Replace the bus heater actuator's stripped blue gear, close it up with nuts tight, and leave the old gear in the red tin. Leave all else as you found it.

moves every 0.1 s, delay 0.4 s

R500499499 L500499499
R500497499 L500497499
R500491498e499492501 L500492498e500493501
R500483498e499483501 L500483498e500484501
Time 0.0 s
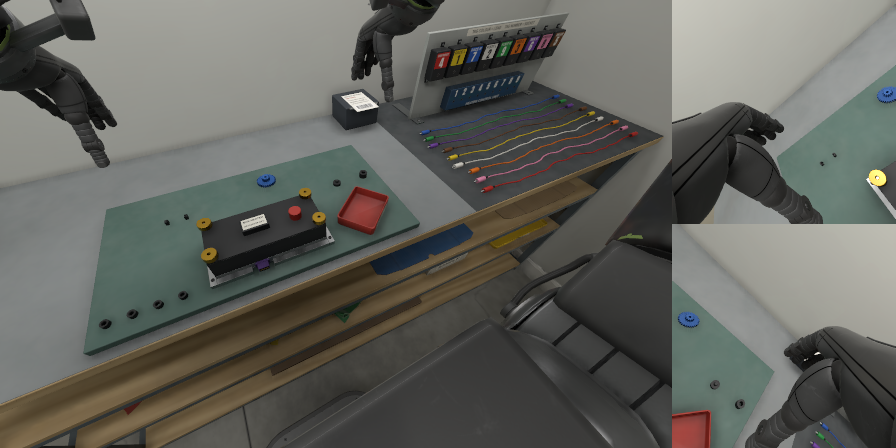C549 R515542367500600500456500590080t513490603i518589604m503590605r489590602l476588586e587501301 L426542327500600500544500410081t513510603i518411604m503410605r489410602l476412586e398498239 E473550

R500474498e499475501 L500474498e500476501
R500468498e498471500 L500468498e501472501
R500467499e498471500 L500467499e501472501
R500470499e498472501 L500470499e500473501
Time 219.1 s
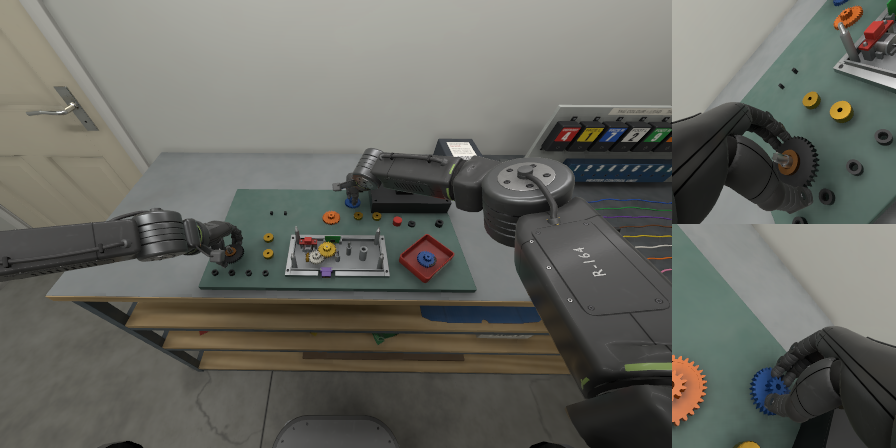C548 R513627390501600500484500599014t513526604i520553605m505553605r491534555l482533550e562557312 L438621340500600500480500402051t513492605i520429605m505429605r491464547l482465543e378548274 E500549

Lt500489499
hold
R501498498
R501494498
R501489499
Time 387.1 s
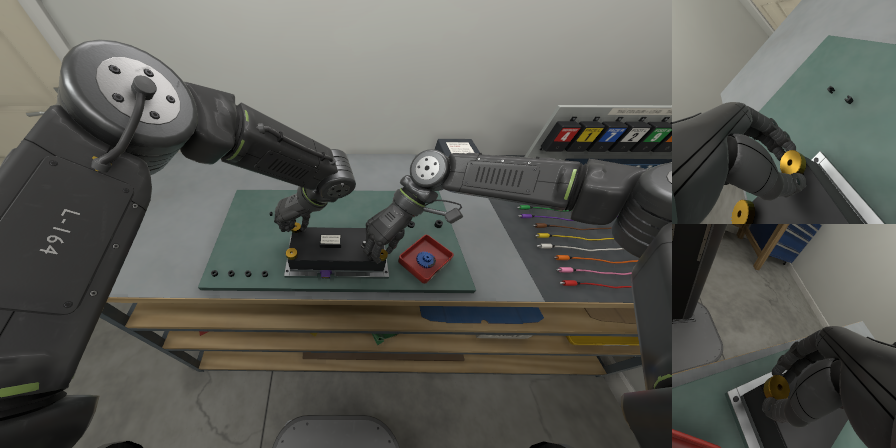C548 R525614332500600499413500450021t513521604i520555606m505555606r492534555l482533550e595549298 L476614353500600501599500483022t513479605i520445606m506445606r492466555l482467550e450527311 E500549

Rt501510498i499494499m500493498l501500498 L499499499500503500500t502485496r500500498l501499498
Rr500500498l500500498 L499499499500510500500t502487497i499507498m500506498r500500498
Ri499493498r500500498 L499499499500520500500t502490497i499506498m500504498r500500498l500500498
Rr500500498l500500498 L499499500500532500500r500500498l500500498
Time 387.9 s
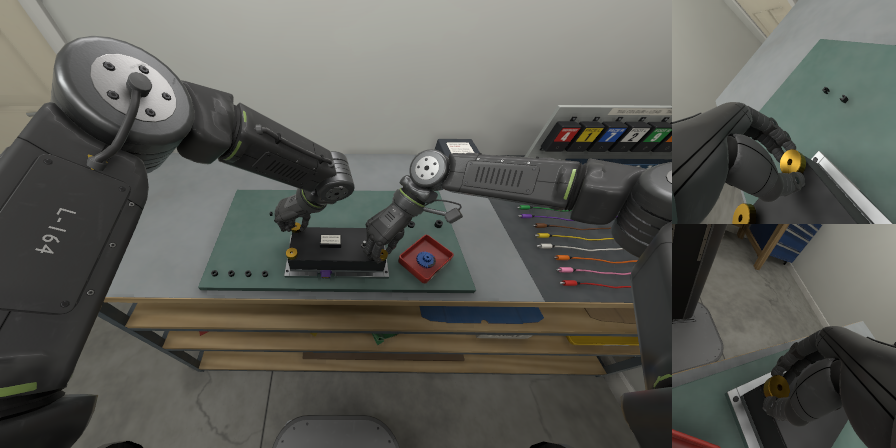C548 R525614333500600500413500450019t513523604i520554606m505555605r492534552l482533546e595549298 L476615353500600500596500474019t513477604i520444605m505446605r492466551l482466546e449526311 E500549

L500499499500551500500t501485496r500499499e448513494
Rl500501499 L501500498501551499500i499509497r500499499l500499499e441523491
Rt501513496i499493498r500501499 L501500498501550499500e436534488
L500499499501550499500e443530485
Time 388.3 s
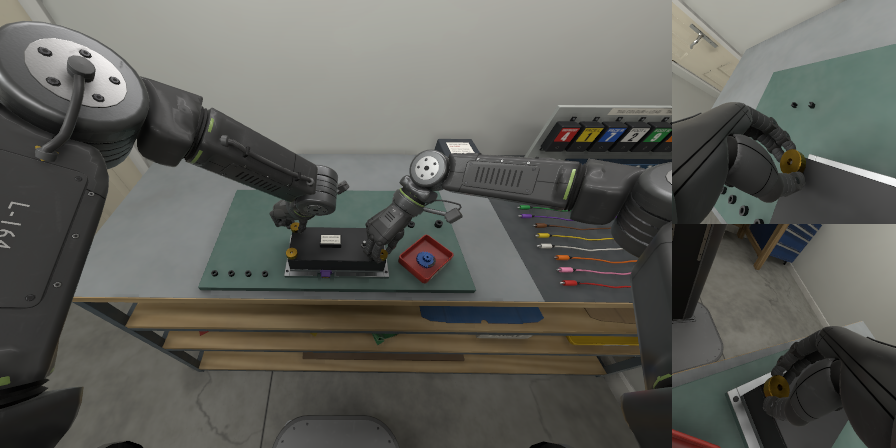C548 R525614333500600500413500450019t513523604i520554605m505555605r492534549l482534544e595549298 L475615353500600500571500429019t513477604i520444605m505446605r492466549l482466544e438524310 E500549

Rt501514496m499493498 L500499499501550500500e452524483
Rt501515496r499501499 L500499499500550500500e464516484
L501500498500551500500t502488497i499508498r499499499e471512485
L501500498500551500500t502487496e478511488
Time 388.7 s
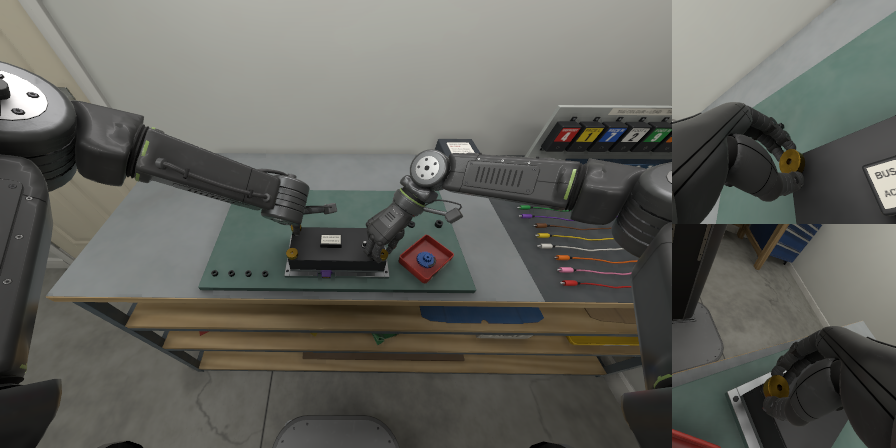C548 R525614333500600500413500450019t513523604i520554605m506555605r492535548l482535543e595549298 L476614353500600500519500402019t512476604i520444605m505445605r492465547l482465543e420530308 E500549

L501500498500551499500t501486495i498509497m500507497e483514491
L500499499500549499500t500486496
L500499499501548499500t498487496m500508497
L501499499501549498500
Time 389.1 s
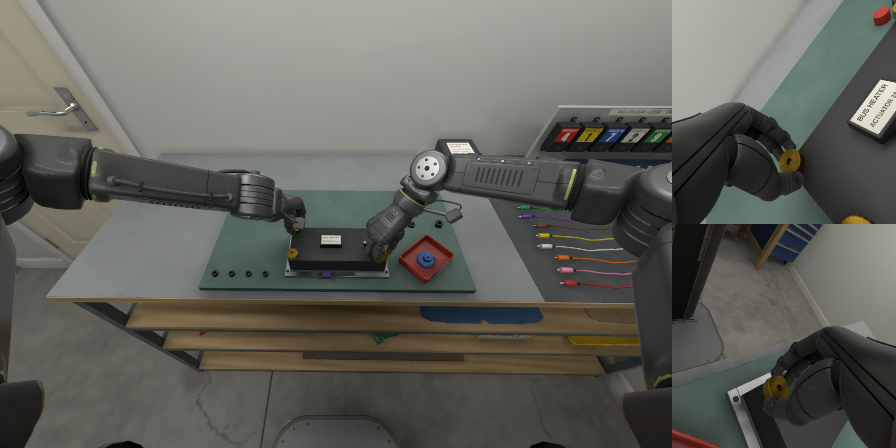C548 R525614332500600499413500450019t513523604i521554605m505554605r491536547l482535543e595549298 L476615353499600500462499408019t513476604i520444605m505445605r492464547l482465542e406536302 E500549

L501498498500547498500t495488496i499510497
L501498497500538498500
L500499498500494500500t492487496m501506498
hold
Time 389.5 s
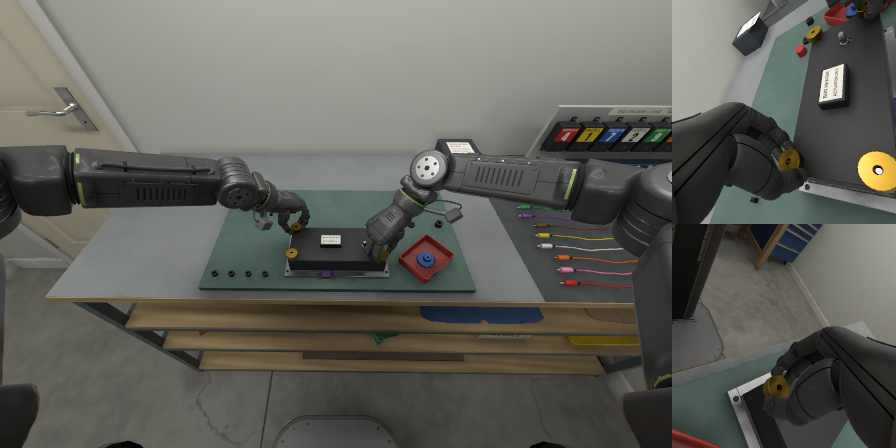C548 R525614332500600500413500450018t513523604i521554605m505554606r491536547l482535543e595549298 L475615353499600500417499444018t517475604i519444605m505445605r491464547l482465542e401541300 E500549

hold
hold
L499500500t495486496i500508498m500508497
R500499499500501500500
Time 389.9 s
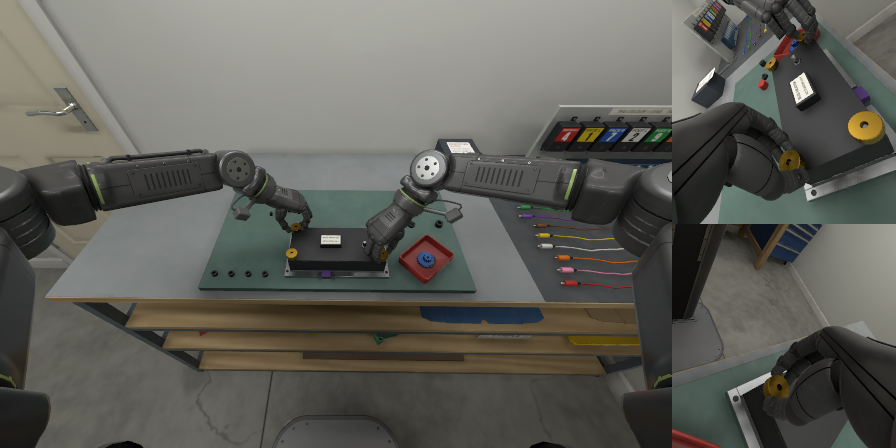C548 R525614332500600499413500450018t513523604i521554605m505554606r491536547l482535543e595549298 L476615353499600500403499477018t518476604i519444605m505446605r491464547l482465542e401549301 E500549

R500499499500507500500
R500499499500515500500
R500500499500528500500
R500500499500539500500e520489484
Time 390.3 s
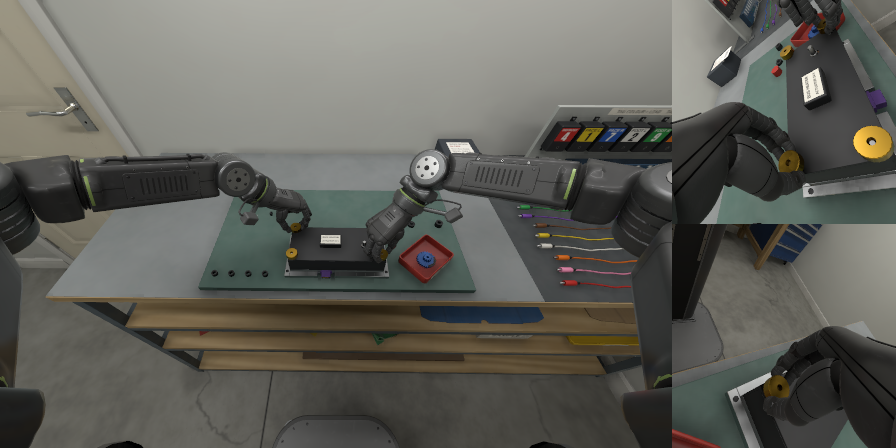C548 R525614333500600500413500450018t513523604i520554605m505554606r491536547l482535543e595549298 L475615353499600500407499463019t514476604i519445605m505445606r491464547l482465542e400546300 E500549

R500499499500546500500
R500499499500549500500 Lt494486495
R500499499501549500500
R500500498501548500500t502514496i498492498m500492497e504475492
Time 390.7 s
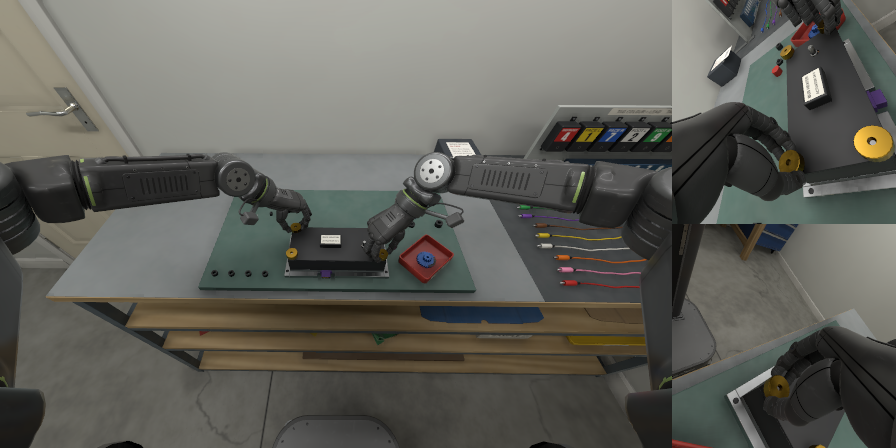C548 R525614333500600499405500469018t512523604i521554605m505554606r491536547l482535543e600548295 L475615353499600500407500463019t514476604i520445605m506445606r491464547l482465542e400546301 E500549

R499499498500546501500e505489493
R499499498500546501500
R499499499500548501500
R500499500501550500500
